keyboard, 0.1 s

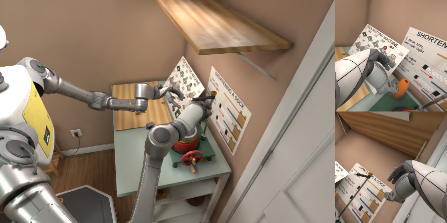R 145 494 542, 56 64 53, 47 -77 44, 35, tips 14 25 134, 25 77 135, 7 76 135, -11 44 71. L 96 680 861, 78 59 -20, -26 1 -96, 56, tips 13 -14 134, 26 -87 135, 7 -87 135, -11 -44 71. Base. Camera 898, 3 66 75, 100 -4 0

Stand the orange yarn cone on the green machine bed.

L> a11 r6 w4
